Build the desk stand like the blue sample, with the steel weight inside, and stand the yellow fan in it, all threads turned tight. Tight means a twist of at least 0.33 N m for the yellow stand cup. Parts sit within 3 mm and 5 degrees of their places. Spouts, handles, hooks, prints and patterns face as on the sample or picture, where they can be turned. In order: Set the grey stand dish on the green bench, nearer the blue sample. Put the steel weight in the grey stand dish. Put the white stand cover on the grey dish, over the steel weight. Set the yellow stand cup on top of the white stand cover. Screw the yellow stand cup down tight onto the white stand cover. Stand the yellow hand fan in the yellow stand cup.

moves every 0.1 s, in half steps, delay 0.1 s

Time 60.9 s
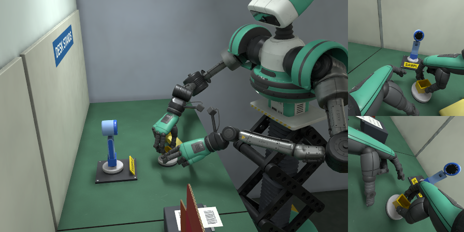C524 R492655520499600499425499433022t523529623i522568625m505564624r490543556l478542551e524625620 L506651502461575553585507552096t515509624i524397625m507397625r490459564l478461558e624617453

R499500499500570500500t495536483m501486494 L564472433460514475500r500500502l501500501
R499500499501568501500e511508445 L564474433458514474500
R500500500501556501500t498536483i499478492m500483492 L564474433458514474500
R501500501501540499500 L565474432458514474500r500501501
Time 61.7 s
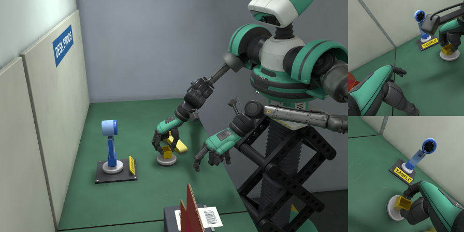C524 R492655520498600501401499485023t513529624i523566625m505568625r490543556l478542551e528627607 L534642473495600507594502533096t515509624i523397625m507397625r490460566l479461559e639590444

L532488467486504491500
L520492478492502494500
L510496487
hold
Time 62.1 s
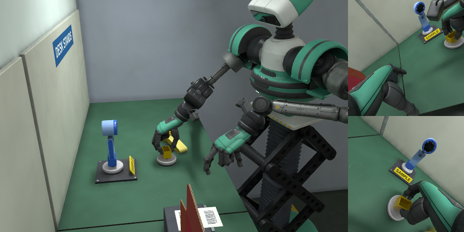C524 R492655520498600501401499485023t514528624i524566625m505567624r490543556l478542551e528627607 L539640467499600500595500532096t515509624i523397625m507397625r490460566l479461559e643585444

hold
hold
R500498500t503526491i498487496m501487495 Lt500495500i500503500m500504500
Rt501506498i499497499m500497499 Lt500490500i500508500m500509500
Rt500499500i500501500m500501500 Lt500488500i500511500m500512500
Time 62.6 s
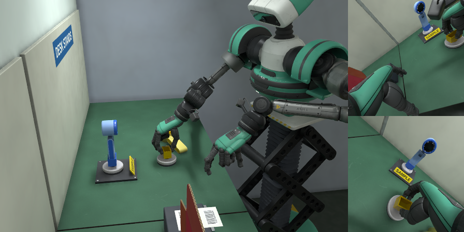C524 R492655520499600501401499485024t514527624i524566625m506567625r490543556l478542551e528627607 L539640467500600500595500532087t515504624i523402626m507401625r490460566l479461559e643585444

Rt500499500i500502500m499501500 Lt500490500i500511500m500511500
Rt500499500i500502500m499502500 Li500504500m500505500
R500496500t500499500i500502500m499502500 L500500503i500504500m500503500
R500484500t500493500i500506500m500507500r500499502l500499501 L494500514t500494500i500501500m500502500r500500499
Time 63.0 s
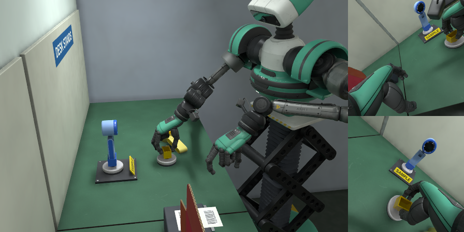C524 R492655520499600501401499485029t514525624i524569625m504570625r490543556l478542551e528627607 L539640467500600500595500532068t516494624i523411626m507411625r490460566l479461559e642585444

R500468503t501488500i500511500m501512500r500497503l501498505 L485502531499498499500t499500500r500499500
R493452518500498500500t501485500i500516500m502516500r500498506l500499503 L470504559496496498500i500501500e441552496
R484444538500496500500t501487500i500513500m501513500r500499504l501498503 L459508584494496497500
R470458567500496500500m501506500l501498503 L450508598494494497500t500501500
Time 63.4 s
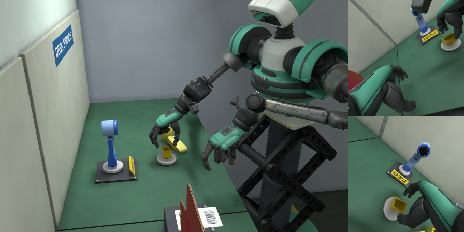C524 R490646524498600501401499484061t515510624i524584625m506586625r490540561l478540555e525625609 L533641478501600498594500534066t515493624i523413626m507413625r490459566l479461559e631596444

R463476588499494499500t500497500m501500500r500500502e488490583 L448508602493492496500
R460490600500492497500r500500502l500500502 L450508604492490497500
R458492601501492499500r500500502l500500502 L448508605490490496500
R458494601501492499500r500500502 L448510605490490496500e370542569
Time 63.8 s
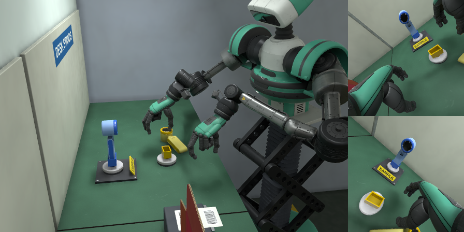C524 R482642543499600500402499479065t515507624i524587625m507587625r490540564l479538558e524623628 L523643500504600492592499540066t515494624i523413626m507413625r490459566l479461559e604611453

R458494598500492500500r500500502l500500501 L450510604490490496500e378528578
R458494598500490500500r500500502l500501501 L450510604490490496500e388518588
R458494598500490500500 L448510605490490496500
R458496601500492497500 L450508606490492496500
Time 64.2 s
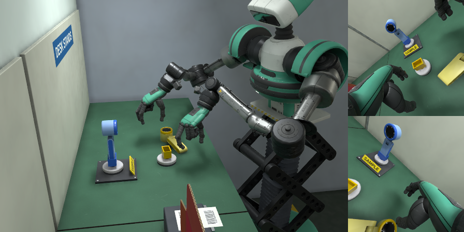C524 R473641564499600500404499472065t515507624i524587625m507587625r490540566l478539559e528618648 L512645521509599485588499547066t515494624i523413626m507413625r490459566l479461559e579616472

R460496600500492497500 L451510605493492496500e413480597
R460496597500492500500 L451510602494492497500e424470597
R461496593500494500500 L451508597493494498500e440474599
R467496581500496500500 L460506585496496498500e453470587
